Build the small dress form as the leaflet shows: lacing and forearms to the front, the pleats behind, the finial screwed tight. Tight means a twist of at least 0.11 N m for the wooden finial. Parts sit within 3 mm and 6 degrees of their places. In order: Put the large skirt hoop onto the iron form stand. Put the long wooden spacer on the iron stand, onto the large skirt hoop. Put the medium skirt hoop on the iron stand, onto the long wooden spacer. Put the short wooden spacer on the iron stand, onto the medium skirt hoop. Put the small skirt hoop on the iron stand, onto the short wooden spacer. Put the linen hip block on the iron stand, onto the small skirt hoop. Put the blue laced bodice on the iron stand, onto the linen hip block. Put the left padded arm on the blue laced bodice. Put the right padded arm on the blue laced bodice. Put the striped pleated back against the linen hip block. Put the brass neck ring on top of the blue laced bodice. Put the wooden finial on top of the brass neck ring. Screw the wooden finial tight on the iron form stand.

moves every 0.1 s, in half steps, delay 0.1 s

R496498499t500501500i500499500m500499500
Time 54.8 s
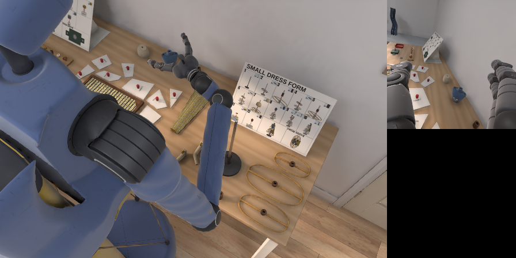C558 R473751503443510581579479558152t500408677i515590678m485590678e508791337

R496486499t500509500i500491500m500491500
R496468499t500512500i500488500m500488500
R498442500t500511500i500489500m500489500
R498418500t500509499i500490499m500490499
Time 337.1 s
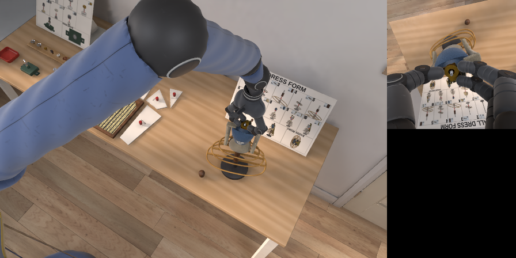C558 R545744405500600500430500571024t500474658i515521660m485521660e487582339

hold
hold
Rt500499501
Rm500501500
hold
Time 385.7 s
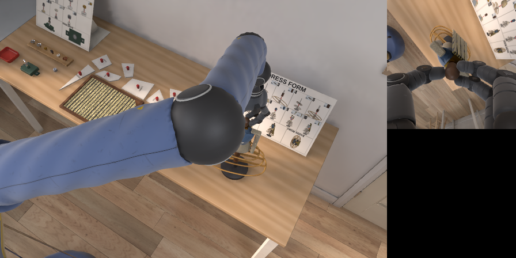C558 R545739405501600501595499532017t500478659i515518660m485516660e501602314

R498498500500504500500
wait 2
Rt500504498m500498499
Rt500501500i500499500m500499500
Rt500499500i500501500m500501500
Rt500498500i500502500m500502500
Rt500497500i500504500m500504500
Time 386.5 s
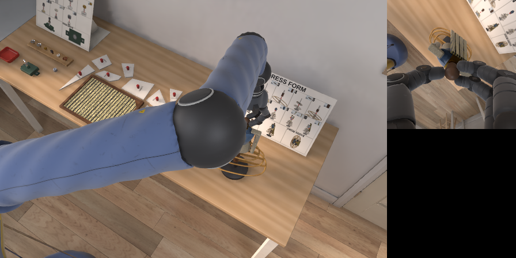C558 R545739405500600501596500527019t500477659i515519660m485517661e502604313

Rt500496500i500505500m500505500
Rt500491500i500508500m500512500
Rt500494500i500507500
Rt500497500m500507500
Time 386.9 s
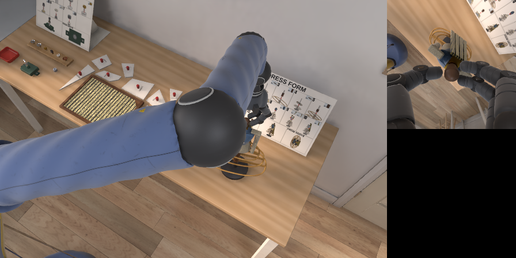C558 R545740405500600501596500527032t500471659i515525660m485525661e502604313

Rm500502500
Rt500501500
hold
R498496498500492500500
R498496498498456500500
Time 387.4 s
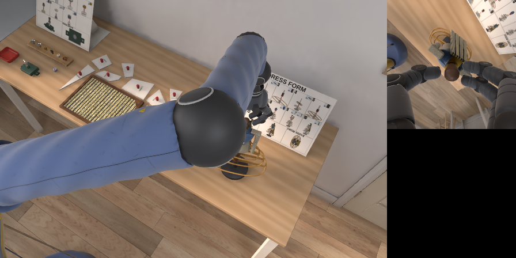C558 R545740405500600501596500528037t500470659i515529660m485529661e502604313

R498496498498418500500
R496498498500398500500
R498496498500394500500
R501496496500394500500
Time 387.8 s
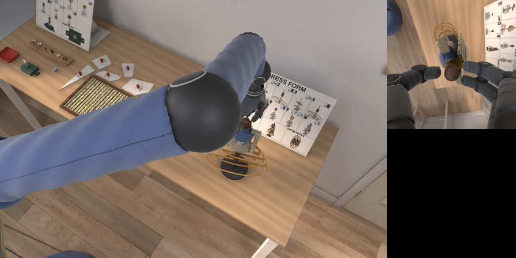C558 R545740405500600500565500576037t500470659i515529660m485529661e499599317

R501496496500390500500e480470546
R501498496500390500500
R498496498500390502500
R500496498500388502500
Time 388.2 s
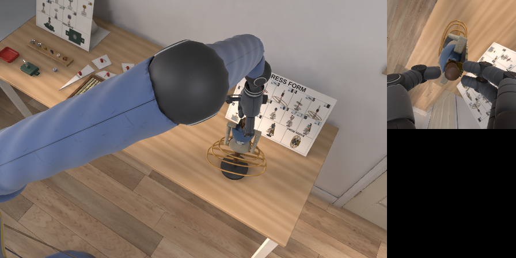C558 R546740404501600500492500600037t500470659i515529660m485529661e494590324

R500496498500388500500
R500498498500390500500e477476555
R498496500500390500500
R500496500500390500500
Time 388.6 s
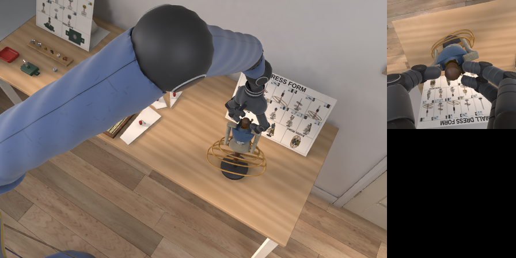C558 R546740405500600499422501563037t500470659i515529660m485529661e489583333

R500496498502388500500
R498496498500388500500e474488559
R498496498500392500500
R498496500500426500500
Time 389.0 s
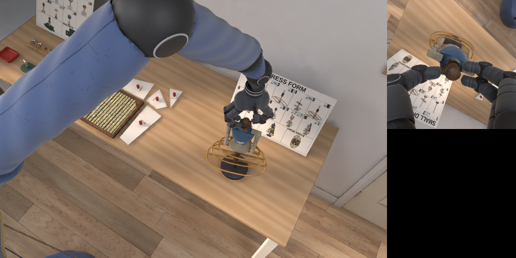C558 R546740405501600499401501487037t500470659i515529660m485529661e482577344

R498496498502468500500
hold
hold
hold
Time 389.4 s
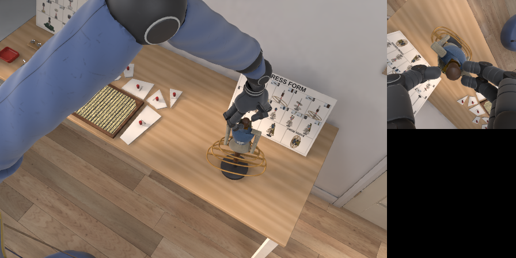C558 R546739405501600500407501464037t500470659i515529660m485529661e479575348

hold
Rt500505500i500495500m500494500
hold
Ri500495500
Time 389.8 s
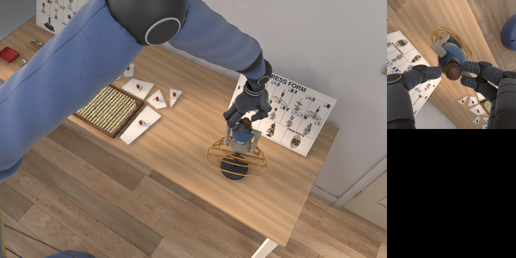C558 R546739405501600500407501464033t500472659i515527660m485527661e479575348

Rt500503500i500495500m500494500
Ri500495500m500494500
Rt500503500i500495500m500494500
Rt500503500i500498500m500494500
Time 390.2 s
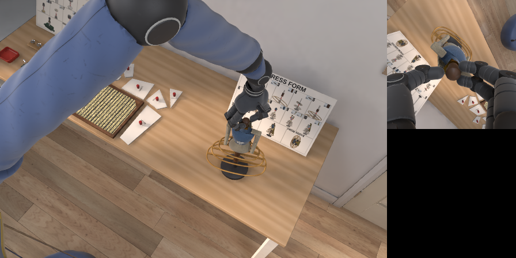C558 R546739405501600500407501465023t500476659i515521660m485520661e479575348

Rt500504499i500500499m500500499
Rt500504500
Rt500500499i500498499m500497498
Rt500502498i500495498m500493497
Rt500504497i500493498m500491497
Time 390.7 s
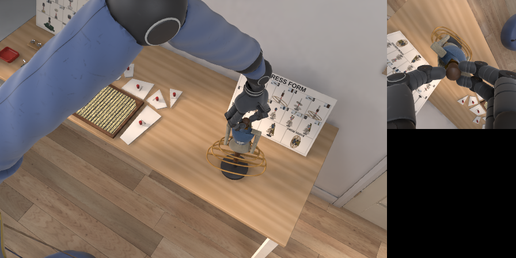C558 R546740405501600500406501465019t500479659i515521660m485519660e479575348

Rt500505497
Rt500506497i500494497
R501496496500506500500t500507496i500493497m500493497
R501496496500522500500
R499496496500536500500
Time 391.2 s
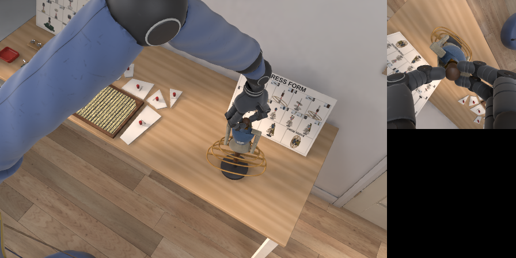C558 R546740405501600500405501468016t500479658i515519660m485517660e480575348

R499496496500542500500t500506497
R499496496500544500500e519522490
R499494496500544500500
R499496496500544500500
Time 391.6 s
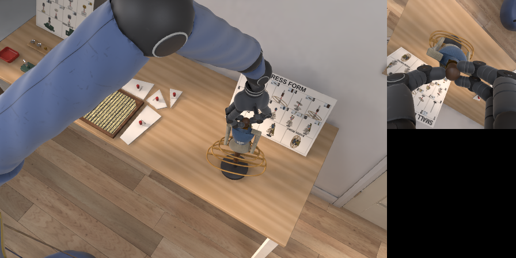C558 R546740405500600500400500497016t500479658i515518660m485516660e482576344

R499496496500542500500
R499494496502542498500
R499496496502544498500
R499496496500544500500
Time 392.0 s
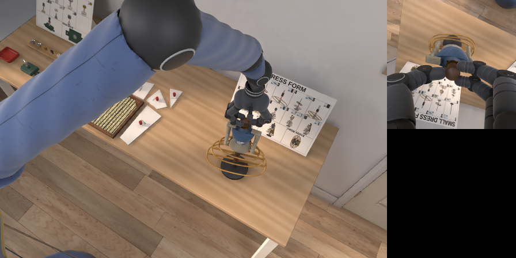C558 R546740405501600500404501528016t500479658i515518660m485516660e485578339

R499496496500542500500
R498496498500542500500
R496496498500542500500
R497496496500542500500
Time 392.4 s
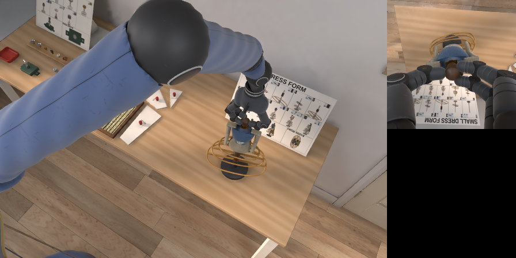C558 R546740405500600500417500556016t500479658i515518660m485516660e487581335

R499496496500542500500e515522496
R499496496500544500500
R496496498500544500500
R496496498500542500500
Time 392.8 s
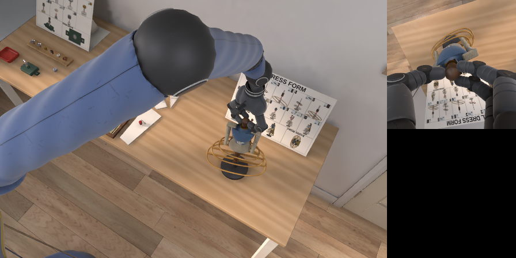C558 R546740405500600500439500579016t500479658i515518660m485516660e489583332

R496496498500542500500
R496496498500542500500
R496496498500542498500
R496496498500542498500
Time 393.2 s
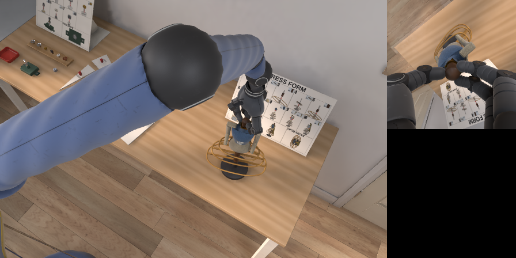C558 R546740404500600500466500594016t500479658i515518660m485516660e492586328

R496496498500542500500
R496496498500542500500
R496496499500542500500
R496496499500544500500
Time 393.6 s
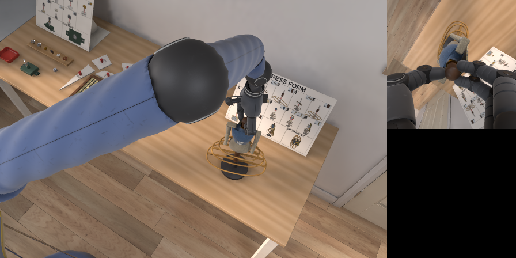C558 R546740404500600500496500600016t500479658i515518660m485516660e494590324

R496496499500544500500
R496496499500542498500
R496496499500542498500
R496496499500542500500
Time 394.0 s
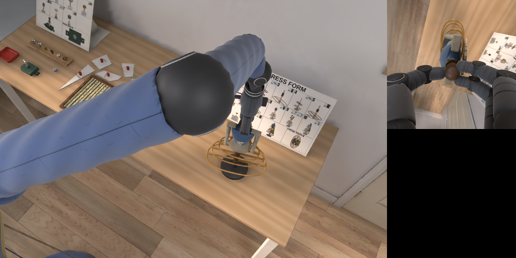C558 R546740404501600500527500596016t500479658i515518660m485516660e496593321

R496496499500542500500
R496496499500542500500
R496496501500542500500e510522503
R496496501500544498500
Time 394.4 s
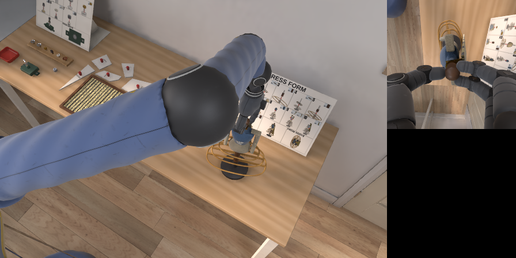C558 R545740404500600500555500583016t500479658i515518660m485516660e498596318

R496496501500542498500
R496496501502542500500
R498496502502542500500
R498496500500536500500
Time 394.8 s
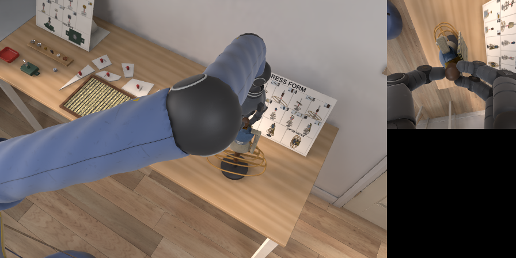C558 R545740404500600501578500562016t500479658i515518660m485516660e500599316

R498496500500520500500
hold
hold
Rt500506497i500495497m500496498
Rt500502499i500498499m500498499
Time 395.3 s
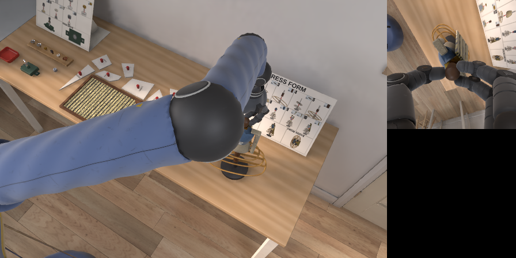C558 R545740404500600500585500552016t500479658i515518660m485516660e501601315

Rt500499500i500501500m500501500
Rt500498500i500502500m500502500
Rt500497500i500503500m500503500
Rt500496500i500504500m500504500
Rt500491502i500508500m500511500
Rt500494500m500512499
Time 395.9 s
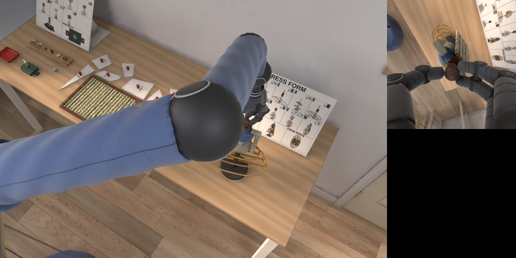C558 R545740405500600501585500552023t500475658i515521660m485520660e501601315

Rt500497500m500508500
Ri500503500m500502500
hold
hold
R498496500500498498500
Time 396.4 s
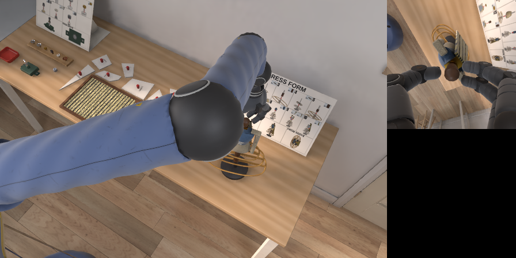C558 R545740405500600500585500552036t500470658i515528660m485529660e501601315

R498496498500466500500
R498496498498424500500
R498496498498398500500
R498496498500392500500
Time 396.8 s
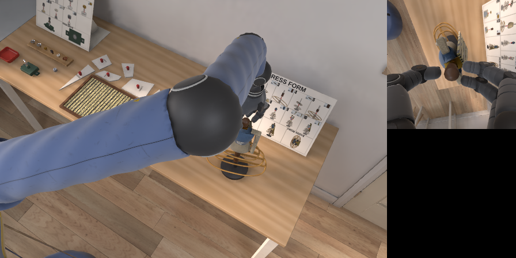C558 R545740405500600500569500572036t500470658i515529660m485529660e499599317

R501496496500392500500e480468542
R501496496500392500500
R498498498500394500500
R500498498500394502500
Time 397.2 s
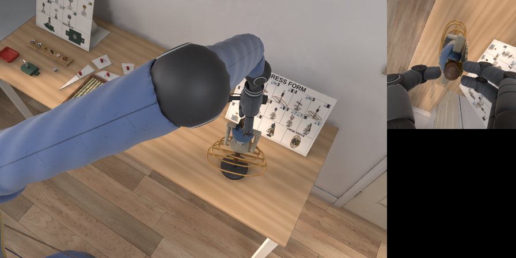C558 R545740404501600500498500600036t500470658i515529660m485529660e494590324

R500496498500392502500e479476552
R500496498500392500500
R498496498500392500500
R498496498502396500500
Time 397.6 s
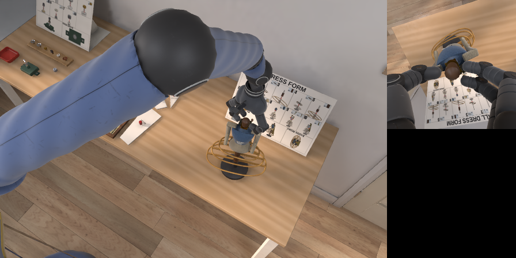C558 R546740405500600499428501570036t500470658i515529660m485529660e489583333

R500496498502428500500
R499496496500468500500
hold
R498496498
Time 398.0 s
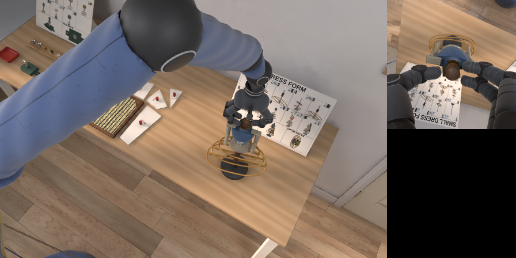C558 R546740405500600500403500525036t500470658i515529660m485529660e485579339

Rt500504500i500498500m500498500
R500498498t500506500i500495500m500495500
hold
Ri500495500m500495500
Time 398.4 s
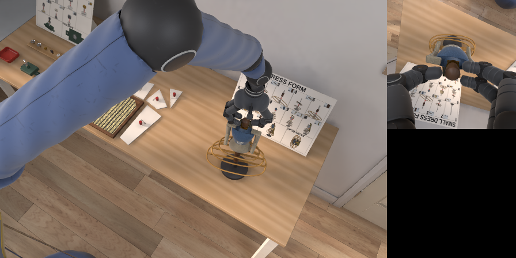C558 R546740405500600500403500525032t500473658i515527660m485527660e485579339

Rt500502500i500495500m500495500
Rt500502500i500495500m500495500
Rt500502500i500495500m500495500
Rt500503500i500501500m500495500
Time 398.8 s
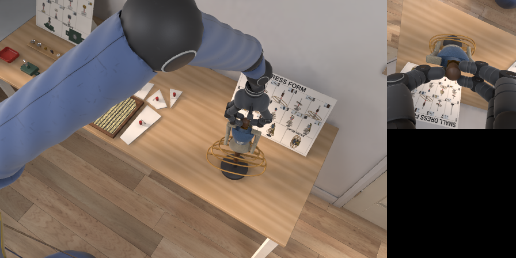C558 R546740405500600500403500525022t500476659i515522660m485521660e485579339

R501496496502502500500t500504500i500501500m500495500
R501496496502514500500t500500499i500498499m500499499
R499496496500530500500t500502498i500495498m500497498e512520500
R499496496500540500500t500504497i500492497m500495497
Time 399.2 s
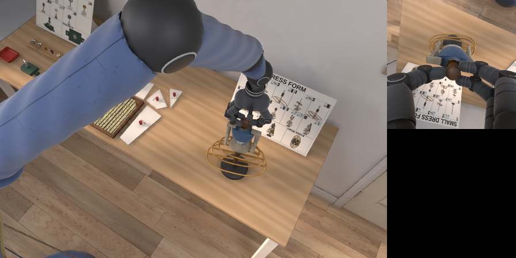C558 R546740405500600500404500528019t500479659i515522660m485519661e486579338

R498496498500542500500
R498496498500542500500t500505498m500494497
R498496498500542500500t500505497
R498496498500542500500t500506497m500494497
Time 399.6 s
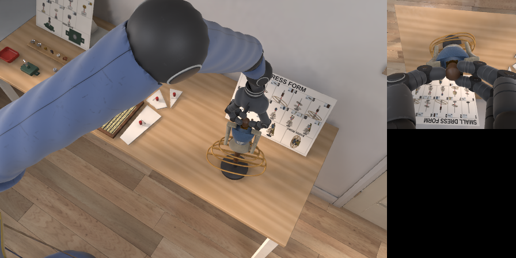C558 R546740405500600500417500555017t500479658i515519660m485517660e488581335

R498496498500540500500
R498496498500540498500i500494497
R498496498500542498500
R498496498500542500500
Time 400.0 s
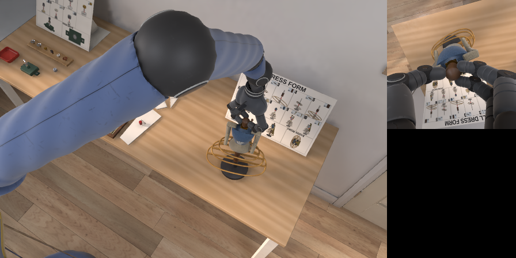C558 R546740404500600500436500577016t500479658i515519660m485517659e490584331

R498496498500542500500
R498496498500542500500
R498496500500542500500
R498496500500534500500
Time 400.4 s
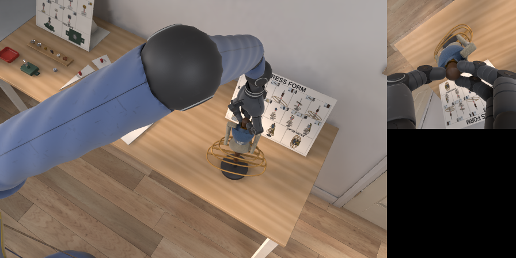C558 R546740404500600500462500593016t500479658i515519659m485517659e492587327

R498496500500522500500
R498496498500516500500e505512509
R498496498500514500500
R498496498500514500500
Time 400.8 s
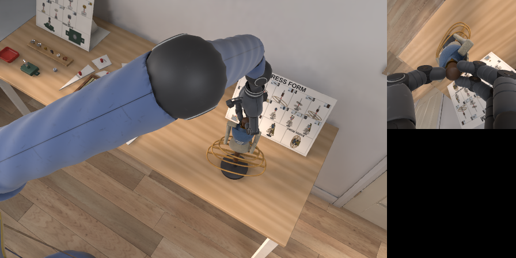C558 R546740405500600500480500598016t500479658i515519659m485517659e494589326

R498496498500496500500
hold
hold
hold
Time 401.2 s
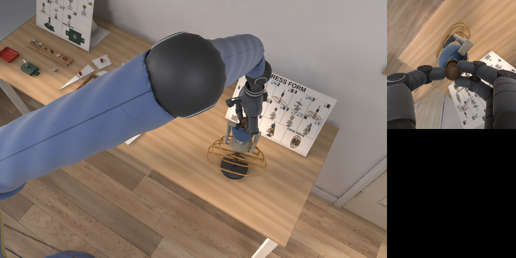C558 R546740405500600500481500598016t500479658i515519659m485517659e493589326

hold
Rt500503499i500497499m500497499
Rt500501500i500499500m500499500
Rt500499500i500501500m500501500
Rt500497500i500503500m500503500
Rt500496500i500504500m500504500
Rt500493500i500507500m500509500
Rt500486502i500516501m500517501
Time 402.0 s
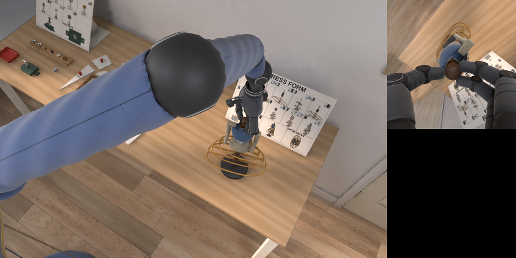C558 R546740405500600500481500598023t500476658i515522660m485520660e493589326

Rt500488502i500514502m500514502
Ri500509501
Ri500502501
hold
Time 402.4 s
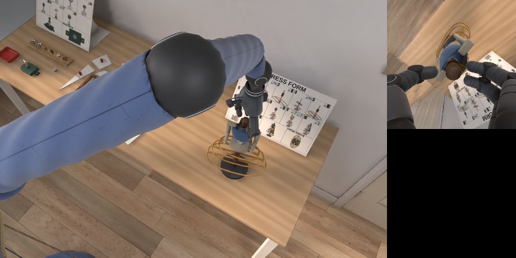C558 R546740405500600500481500598050t500463660i515536661m485535662e493589326

hold
R498488498
R498470498
R495444493
R490420487
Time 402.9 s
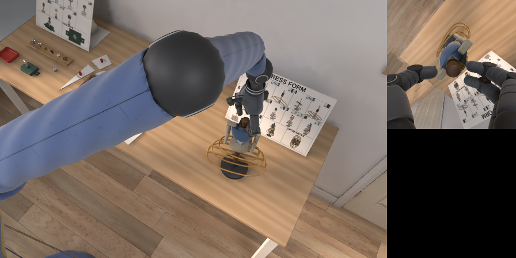C558 R546736405500600500481500598050t500463660i515536662m485535662e493587325

R483410474
R472418454
R465436443
R468454448
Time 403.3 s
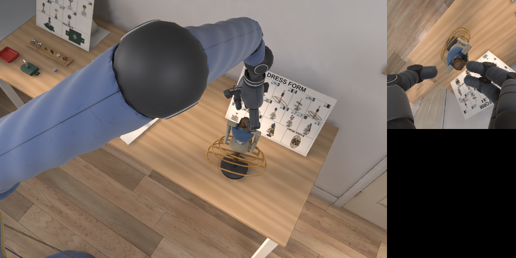C558 R542720398501600500481500598050t500463660i515536662m485535662e486576317

R477470463
R488486482
hold
hold
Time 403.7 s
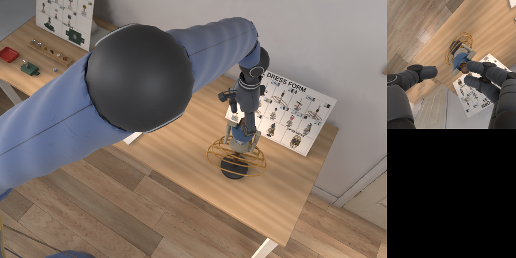C558 R538715391501600500481500598050t500463660i515536662m485535662e482571309

hold
hold
hold
R496494498
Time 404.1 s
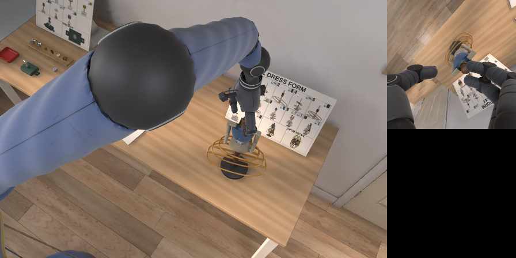C558 R538715392500600500481500598050t500463660i515536662m485535662e482571309

hold
hold
hold
hold
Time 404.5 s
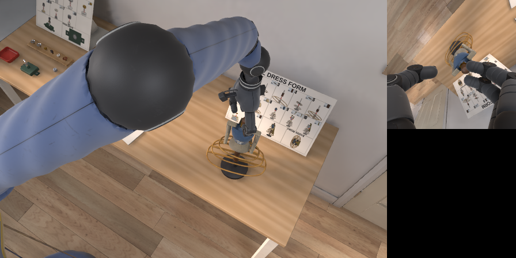C558 R538715392500600500481500598050t500463660i515536662m485535662e482570309

hold
hold
hold
hold
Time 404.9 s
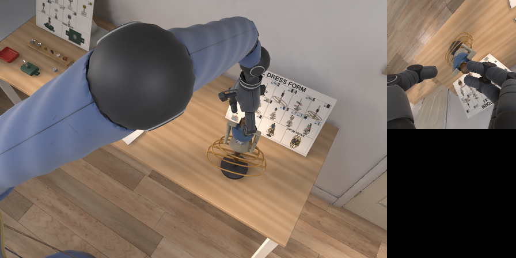C558 R538715392500600500481500598050t500463660i515536662m485535662e482570309

hold
hold
hold
hold
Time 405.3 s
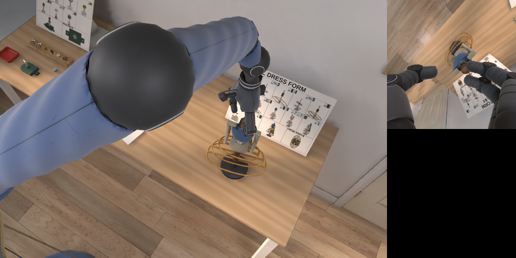C558 R538715392500600500481500598050t500463660i515536662m485535662e482570309

done
